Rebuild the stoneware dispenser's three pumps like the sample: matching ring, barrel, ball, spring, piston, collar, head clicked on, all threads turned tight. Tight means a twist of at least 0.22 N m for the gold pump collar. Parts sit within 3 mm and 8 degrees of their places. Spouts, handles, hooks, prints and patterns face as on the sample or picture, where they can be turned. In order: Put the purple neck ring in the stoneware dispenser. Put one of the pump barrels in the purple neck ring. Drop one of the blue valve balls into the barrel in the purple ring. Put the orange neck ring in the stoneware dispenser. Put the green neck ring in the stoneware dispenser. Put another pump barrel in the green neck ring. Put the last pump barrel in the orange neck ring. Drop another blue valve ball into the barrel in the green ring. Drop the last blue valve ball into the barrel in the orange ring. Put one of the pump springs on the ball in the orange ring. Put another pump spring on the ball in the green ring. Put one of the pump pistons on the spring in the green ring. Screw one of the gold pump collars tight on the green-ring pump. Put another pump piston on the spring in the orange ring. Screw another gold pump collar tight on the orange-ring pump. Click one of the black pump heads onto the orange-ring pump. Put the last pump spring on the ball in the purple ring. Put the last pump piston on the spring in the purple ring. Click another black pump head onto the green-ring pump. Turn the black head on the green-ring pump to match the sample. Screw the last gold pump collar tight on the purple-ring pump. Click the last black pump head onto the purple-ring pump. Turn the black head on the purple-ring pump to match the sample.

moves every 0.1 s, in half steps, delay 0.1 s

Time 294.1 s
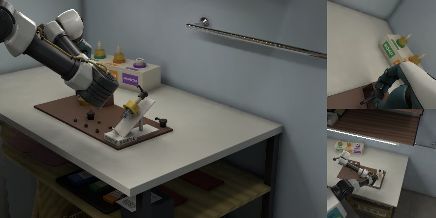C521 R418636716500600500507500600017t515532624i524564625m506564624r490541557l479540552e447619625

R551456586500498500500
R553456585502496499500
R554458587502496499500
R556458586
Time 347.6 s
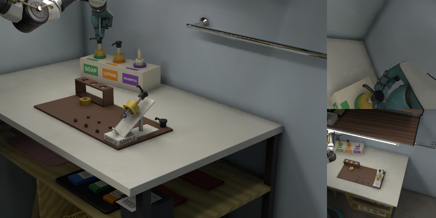C521 R431621787498600502508498600017t514528624i524559625m505561626r490543556l478542551e384582697

R499496496495504496500t500491500i500513500m500511500r500500503l500499504
R500496497495524496500t500494500i499512500m501509500r500499504l500499503
R498496497497550500500t501497500i499508500m502506500r500498507l501498506
R496496498500572500500i500502500r500499504l500500503
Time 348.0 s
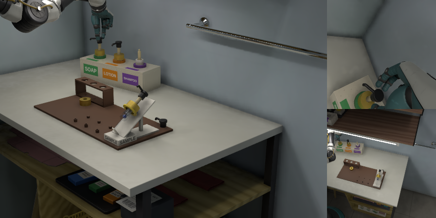C521 R431621787500600500514500599035t514520624i524571625m505571625r490542559l478541553e383583698

R496494498500584500500m501500500r500501503l500500503
R496496498499592498500r500500502l500500502
R497496500499592498500t500501500r500500502
R497496500500584497500
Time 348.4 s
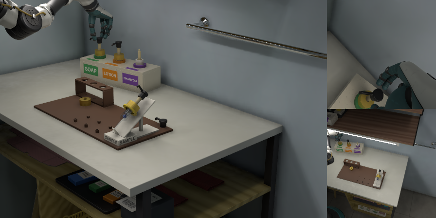C521 R431621786499600499563501577037t515521624i524573625m506573625r490542563l478540557e377589699

R499494498502570499500r500499501l500500501
R498496497500544500500r500499501
hold
Rr500500501
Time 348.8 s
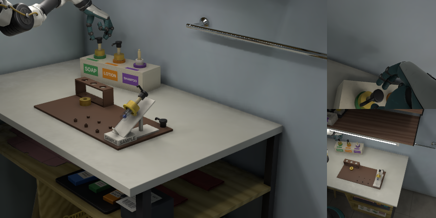C521 R431621787500600500592500540036t515521624i524573625m506573625r490540565l478540559e369588707

Rl501499501
hold
Rt500511500i500488500m500488500
hold
